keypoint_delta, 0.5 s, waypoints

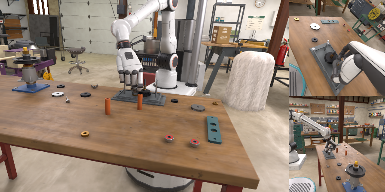R -28 287 859, 8 98 18, 32 14 -94, 21, tips 24 37 155, 24 96 156, 9 64 89, -15 61 80, -31 60 72. Base. Camera 334, 2 35 94, 100 -5 0

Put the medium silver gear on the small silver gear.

R500503501506502484495497514t500509497i501493498m500499500r500500500l501500500 B500500500
